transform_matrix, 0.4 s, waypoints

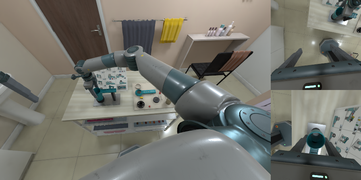R 667 85 970, 0 0 -100, 94 -33 0, 75. L 463 330 1274, 0 0 -100, 0 -100 0, 128. Base. Head -24 52. Camera 125 -28 1580, 56 -25 -79, -40 -91 0
right matrix: 0.328 0.945 0.003 0.667 0.945 -0.328 0.000 0.085 0.001 0.003 -1.000 0.970; gripper: 0.075
left matrix: 1.000 0.001 -0.001 0.463 0.001 -1.000 -0.002 0.330 -0.001 0.002 -1.000 1.274; gripper: 0.128
base: 0.000 0.000 0.000
head: -0.416 0.905

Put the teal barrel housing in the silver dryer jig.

right matrix: 0.328 0.945 0.003 0.668 0.945 -0.328 -0.001 0.086 0.000 0.003 -1.000 0.970; gripper: 0.090
left matrix: 1.000 0.001 -0.002 0.463 0.001 -1.000 -0.003 0.330 -0.002 0.003 -1.000 1.275
